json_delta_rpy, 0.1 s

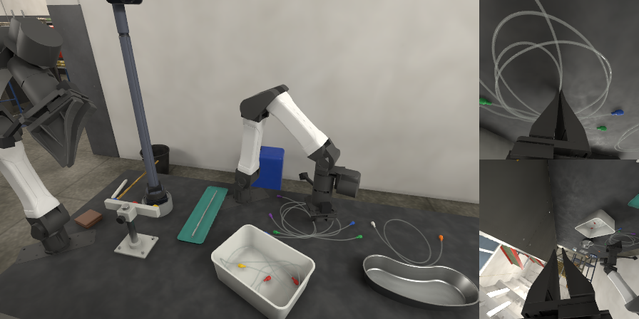R 281 -144 373, 65 39 -65, -76 38 -52, 11. L 262 470 12, 8 -3 -100, 33 94 0, 2. Camera 777 -7 602, -81 33 -49, 38 92 0

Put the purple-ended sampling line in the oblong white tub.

{"left": {"position": {"x": 3.5, "y": 3.5, "z": 4.9}, "rotation": {"roll": 0.6, "pitch": -0.3, "yaw": 0.0}, "grip": 0.00}}
